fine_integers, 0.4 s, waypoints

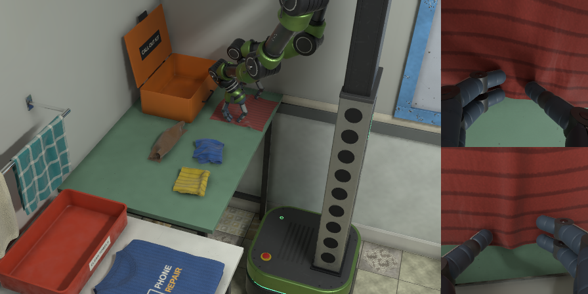R 391 -292 19, 4 -4 -100, 100 0 4, 48, tips 0 -33 145, 12 32 147, -12 32 147. L 393 -84 18, 1 0 -100, -100 0 -1, 21, tips 0 20 145, 12 -18 146, -12 -17 146. Base. Camera -241 1843 1401, 27 -75 -60, -94 -35 1
39053,-29157,1861,21750,21822,-47,4821,0,-3332,14537,1152,3206,14680,-1152,3193,14668,39310,-8367,1753,-22123,22167,-114,2094,0,2028,14518,1152,-1804,14610,-1152,-1749,14615,0,0,0

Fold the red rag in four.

39054,-29124,1658,21758,21830,-48,4857,0,-3392,14577,1152,3226,14673,-1152,3213,14661,39254,-8334,1630,-22083,22191,-122,386,0,975,14215,1152,-1083,14412,-1151,-1029,14418,2,-8,-1
